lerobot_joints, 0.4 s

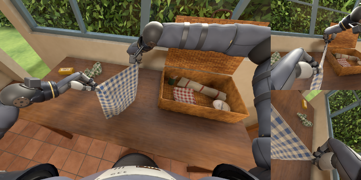R joints 103 26 -98 100 67 -60 27, 584 -10 324, 27 -22 -94, 64 77 0, 0, tips 14 42 124, 21 50 126, 4 49 126, -12 47 122, -28 49 109. L joints -7 61 10 140 79 -47 47, 403 168 323, 4 -76 -64, -98 11 -19, 0, tips 15 -42 125, 21 -52 126, 3 -48 126, -13 -47 122, -28 -49 109. Torso joints 761. Base. Head 0 52. Camera 125 1 665, 62 0 -79, 0 -100 0
{"right_j1.pos": 103.2, "right_j2.pos": 25.6, "right_j3.pos": -97.6, "right_j4.pos": 100.1, "right_j5.pos": 67.2, "right_j6.pos": -60.0, "right_j7.pos": 26.7, "right_grip.pos": 0, "right_thumb_x.pos": 14.3, "right_thumb_y.pos": 41.6, "right_thumb_z.pos": 124.3, "right_index_x.pos": 21.2, "right_index_y.pos": 50.4, "right_index_z.pos": 125.7, "right_middle_x.pos": 4.4, "right_middle_y.pos": 48.6, "right_middle_z.pos": 126.3, "right_ring_x.pos": -12.3, "right_ring_y.pos": 47.4, "right_ring_z.pos": 121.9, "right_little_x.pos": -27.7, "right_little_y.pos": 49.3, "right_little_z.pos": 109.2, "left_j1.pos": -7.2, "left_j2.pos": 60.6, "left_j3.pos": 10.4, "left_j4.pos": 140.0, "left_j5.pos": 79.2, "left_j6.pos": -47.2, "left_j7.pos": 46.6, "left_grip.pos": 0, "left_thumb_x.pos": 14.6, "left_thumb_y.pos": -42.1, "left_thumb_z.pos": 125.4, "left_index_x.pos": 21.4, "left_index_y.pos": -51.7, "left_index_z.pos": 126.1, "left_middle_x.pos": 2.9, "left_middle_y.pos": -47.9, "left_middle_z.pos": 125.8, "left_ring_x.pos": -12.5, "left_ring_y.pos": -47.0, "left_ring_z.pos": 121.9, "left_little_x.pos": -28.0, "left_little_y.pos": -48.7, "left_little_z.pos": 109.3, "t1.pos": 760.7, "forward.pos": 0.0, "left.pos": 0.0, "turn_left.pos": 0.0, "pan.pos": 0.1, "tilt.pos": 52.0}

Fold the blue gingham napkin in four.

{"right_j1.pos": 103.1, "right_j2.pos": 27.7, "right_j3.pos": -98.0, "right_j4.pos": 103.5, "right_j5.pos": 66.0, "right_j6.pos": -60.6, "right_j7.pos": 27.9, "right_grip.pos": 0, "right_thumb_x.pos": 16.8, "right_thumb_y.pos": 60.1, "right_thumb_z.pos": 117.5, "right_index_x.pos": 20.3, "right_index_y.pos": 39.2, "right_index_z.pos": 121.6, "right_middle_x.pos": 4.6, "right_middle_y.pos": 42.2, "right_middle_z.pos": 122.9, "right_ring_x.pos": -12.3, "right_ring_y.pos": 47.3, "right_ring_z.pos": 121.9, "right_little_x.pos": -27.7, "right_little_y.pos": 49.3, "right_little_z.pos": 109.2, "left_j1.pos": 1.9, "left_j2.pos": 65.3, "left_j3.pos": 2.4, "left_j4.pos": 142.2, "left_j5.pos": 75.5, "left_j6.pos": -52.6, "left_j7.pos": 54.7, "left_grip.pos": 0, "left_thumb_x.pos": 16.9, "left_thumb_y.pos": -64.0, "left_thumb_z.pos": 117.0, "left_index_x.pos": 19.7, "left_index_y.pos": -37.7, "left_index_z.pos": 120.8, "left_middle_x.pos": 4.0, "left_middle_y.pos": -42.7, "left_middle_z.pos": 123.2, "left_ring_x.pos": -12.6, "left_ring_y.pos": -46.9, "left_ring_z.pos": 121.9, "left_little_x.pos": -27.8, "left_little_y.pos": -49.4, "left_little_z.pos": 109.3, "t1.pos": 760.7, "forward.pos": 0.0, "left.pos": 0.0, "turn_left.pos": 0.0, "pan.pos": 0.0, "tilt.pos": 52.0}
